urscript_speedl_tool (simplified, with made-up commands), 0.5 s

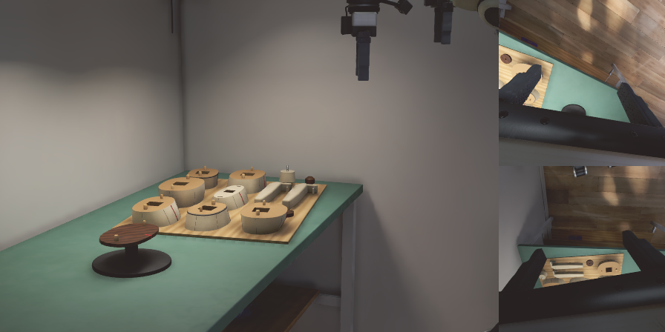R 464 55 1766, 0 100 0, -11 0 -99, 110. L 230 114 1486, 0 100 0, -11 0 -99, 110. Base. Camera 524, 0 20 98, 100 0 0

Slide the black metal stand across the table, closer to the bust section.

right: speedl(in_tool([-0.001, 0.001, 0.000, 0.00, 0.00, 0.00]), a=5)
right: rq_move(0)
left: speedl(in_tool([0.001, 0.002, 0.000, 0.00, 0.00, 0.00]), a=5)
left: rq_move(0)
set_base([0.087, 0.005, 0.200])
